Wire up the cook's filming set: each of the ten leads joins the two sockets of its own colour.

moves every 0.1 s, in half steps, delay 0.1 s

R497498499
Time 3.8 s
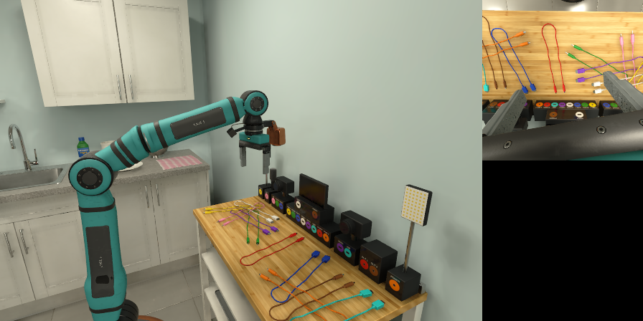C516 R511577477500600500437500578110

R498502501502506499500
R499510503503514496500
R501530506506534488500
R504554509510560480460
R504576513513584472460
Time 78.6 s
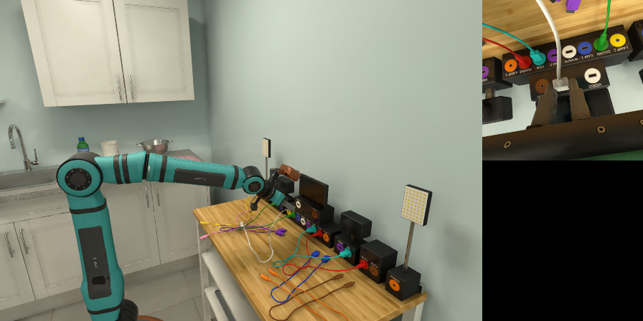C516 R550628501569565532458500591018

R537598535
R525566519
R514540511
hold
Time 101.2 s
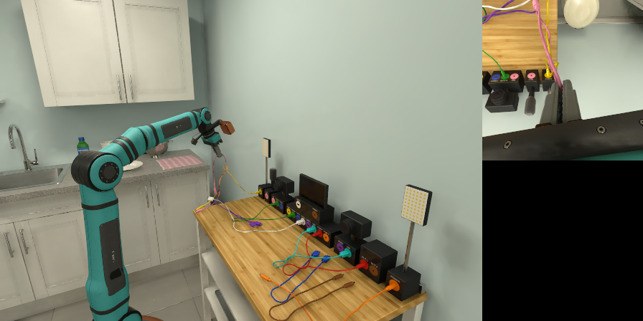C516 R470590584533591526437501577004

R495464507
hold
R499490498
hold
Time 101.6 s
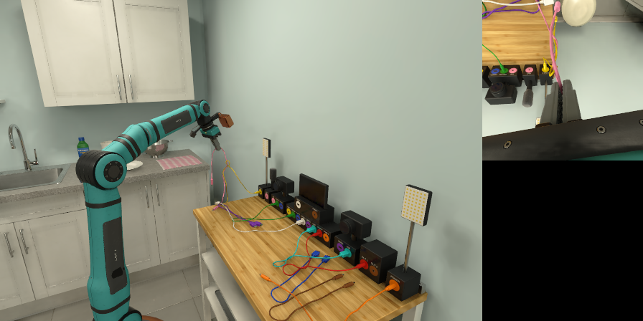C516 R469583586533591526437501577004

hold
hold
hold
hold
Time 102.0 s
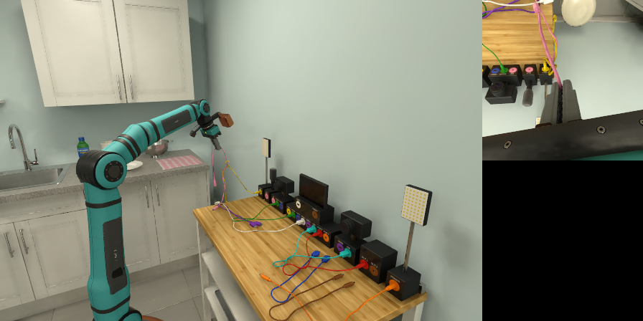C516 R469582586533591526437501577004

R500498496
hold
hold
R500496496
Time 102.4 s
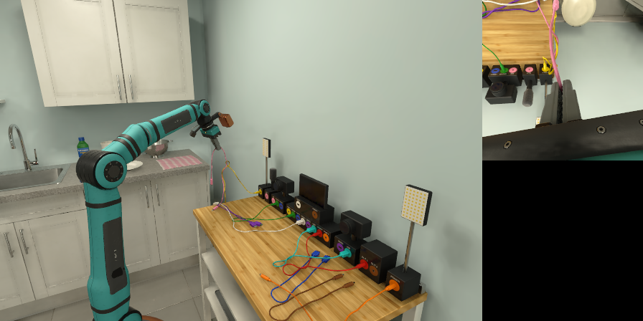C516 R469583586533591526437501577004

hold
hold
hold
hold
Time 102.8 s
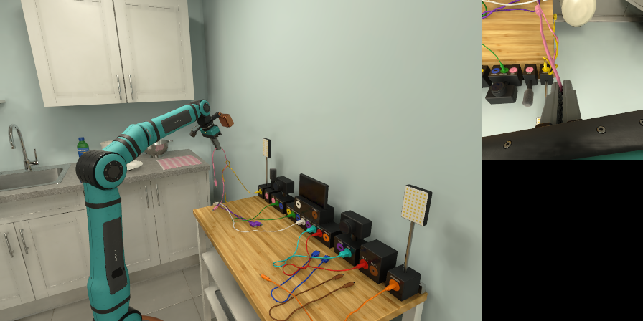C516 R470582586533591526437501577004

hold
hold
hold
hold
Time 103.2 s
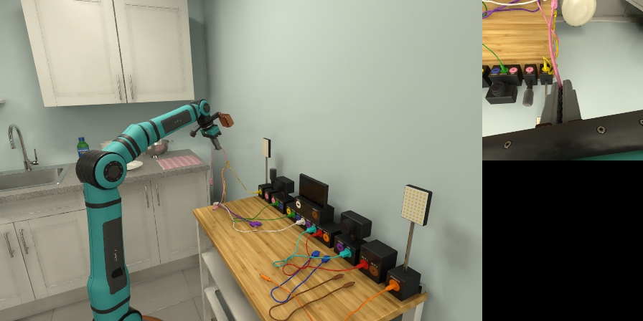C516 R470582586533591526437501577004

hold
hold
hold
hold
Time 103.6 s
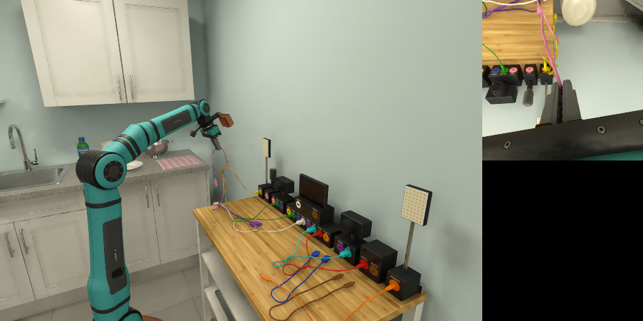C516 R470582586533591526437501577004

hold
hold
hold
hold
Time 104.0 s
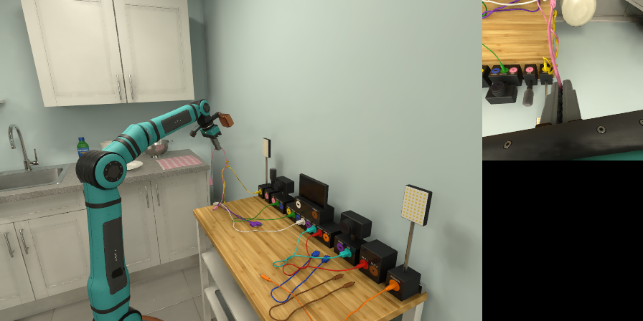C516 R470582586533591526437501577004

hold
hold
hold
hold
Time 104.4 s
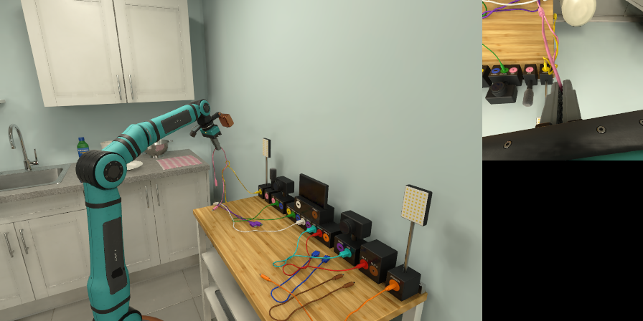C516 R470582586533591526437501577004

hold
hold
hold
hold
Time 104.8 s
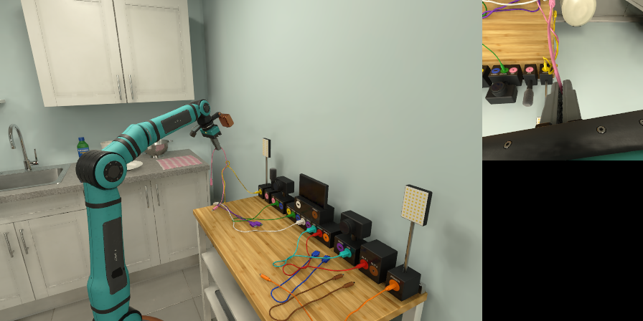C516 R470582586533591526437501577004

hold
hold
hold
hold
